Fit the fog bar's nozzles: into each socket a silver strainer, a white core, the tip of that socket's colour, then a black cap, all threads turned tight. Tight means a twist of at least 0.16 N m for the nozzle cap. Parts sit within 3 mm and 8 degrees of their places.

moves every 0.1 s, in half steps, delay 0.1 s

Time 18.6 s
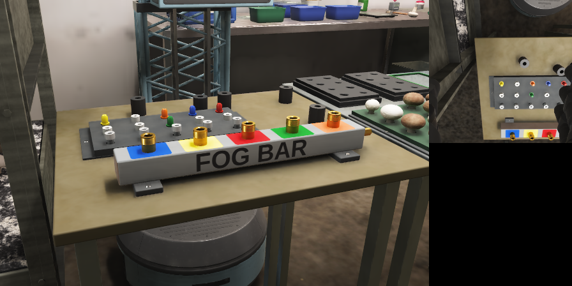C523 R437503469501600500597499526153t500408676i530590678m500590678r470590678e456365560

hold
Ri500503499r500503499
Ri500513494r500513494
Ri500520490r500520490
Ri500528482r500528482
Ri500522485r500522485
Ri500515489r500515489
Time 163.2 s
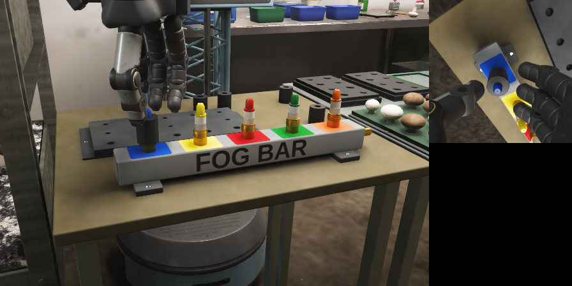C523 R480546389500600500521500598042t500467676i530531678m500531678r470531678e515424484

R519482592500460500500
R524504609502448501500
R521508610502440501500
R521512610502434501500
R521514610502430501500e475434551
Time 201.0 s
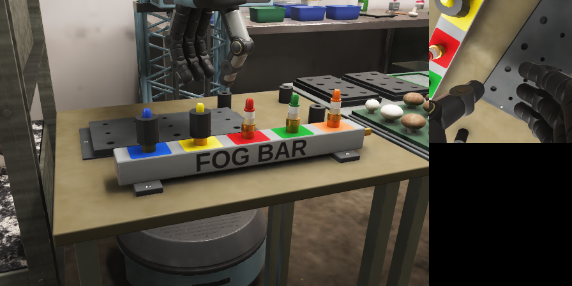C523 R502544426500600500419500558042t500467676i530531678m500531678r470531678e514393508

R513516586502392501500
R513516586503394499500
R513516586503394499500
R512518590501394498500e450476520
R512524594500394500500e453480517
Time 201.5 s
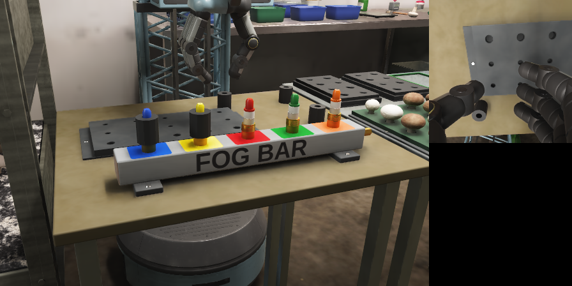C523 R505549448500600500405500469042t500467676i530531678m500531678r470531678e503384515

R514528597500398500500e460486515
R512532596503410499500e474494507
R511534585503426499500e483498500
R508532558503450499500
R505526534500472500500
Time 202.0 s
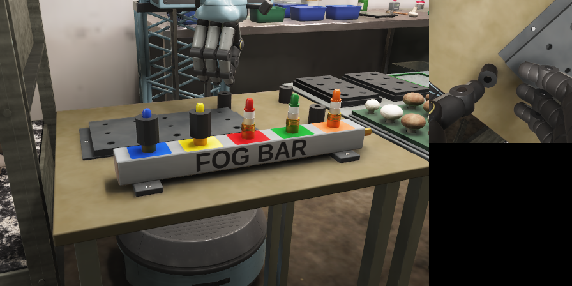C523 R508556471500600500458500409042t500467676i530531678m500531678r470531678e495381518

R501514513500488500500
hold
hold
hold
R500502500
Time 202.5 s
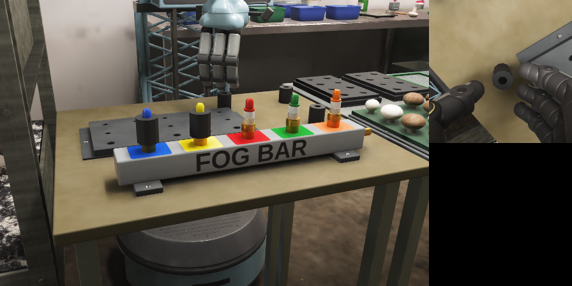C523 R509560476500600499471499404042t500467676i530531678m500531678r470531678e495382517

R501512498
R500524496
R500532494
R501534496
R501530498
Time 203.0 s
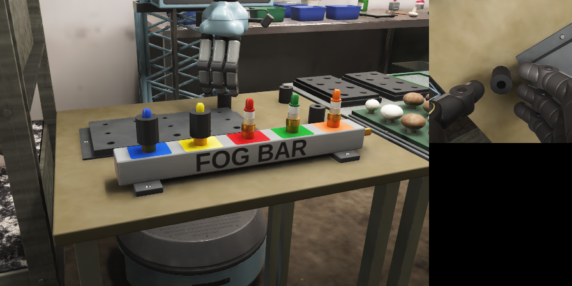C523 R509564475500600500471500404042t500467676i530531678m500531678r470531678e496385513

R502524501t500501500i500498500m500498500r500498500
R500514500t500505500i500495500m500494500r500495500
Rt500508500
R500500500t500505500i500495500m500494500r500495500
Rt500505500i500495500m500494500r500495500
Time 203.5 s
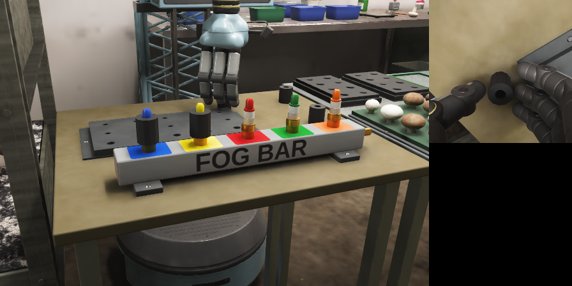C523 R509569475500600500471500404034t500470676i530528678m500527678r470527678e498389509

Rt500499500i500495500m500499500r500495500
Rt500508498i500496499m500495498r500497499
Rt500517494i500493497m500491497r500494498
R500498500t500523491i500491496m500488496r500492497
R500490500t500519492i500493497m500486495
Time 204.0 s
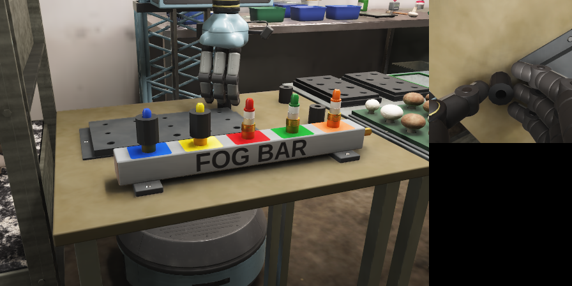C523 R509569475500600500471500404028t500475675i530521677m500526678r470521677e498389509

R500476494500492500500t500516494i500495498m500481494r500494498
R501460481500474500500t500511497i500498500m500478494r500498500
R503450463500448500500t500509498i500500501m500478494
R504450442502420501500t500508498m500481495r500501501
R507454428500400500500t500507498i500502501m500484496r500502501
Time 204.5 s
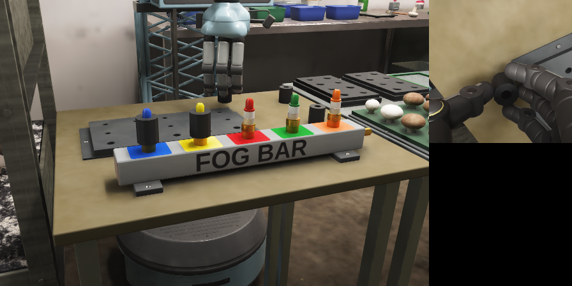C523 R509562471500600499488499401027t500480674i530514675m500529679r470514675e493385513

R506462426500392500500t500506498i500502501m500486496r500503501
R506468432500392500500t500503499i500503501m500487497r500504501
R506474436500396500500t500502499i500504501m500488497
R507476441500398500500t500501500i500504501m500489497r500503501e431524479
R505478444500400500500m500488497
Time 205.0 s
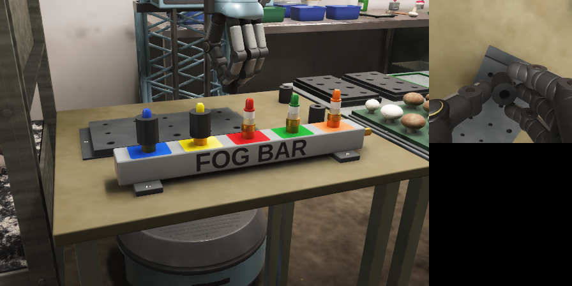C523 R511552454500600500571501430028t500477675i530517676m500528679r470518676e477387511

R504480444498402499500t500505498i500500501m500487496r500501500
R505482446498402499500t500507498i500499500
R507482447500402500500r500499500
R507482447500404500500t500508498m500489497
R504484448500406500500
